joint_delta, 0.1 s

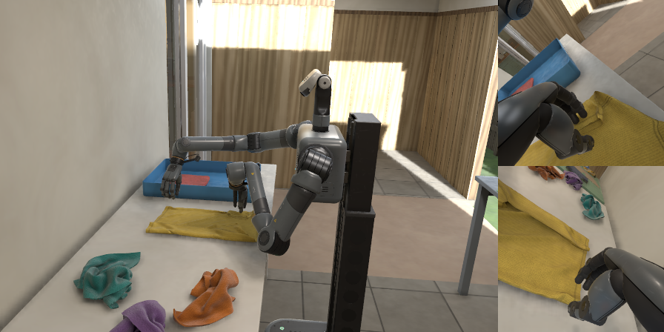R joints 57 46 -46 69 98 -69 -53, 671 -185 875, 0 1 -100, 25 97 1, 30, tips 17 24 123, 26 70 124, 6 70 124, -15 70 121. L joints 21 16 -50 126 43 -88 -15, 351 -98 870, -1 0 -100, 1 100 0, 30, tips 17 -23 124, 26 -70 124, 6 -70 125, -15 -70 121. Torso joints 624. Base. Camera 183 1628 1605, 8 -95 -30, -100 -9 3

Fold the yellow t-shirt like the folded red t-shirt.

R512467487453499507473501t500500500i500500500r500500500 L509479469466483522500501t500500500i500500500m500500500r500500500 B500500500
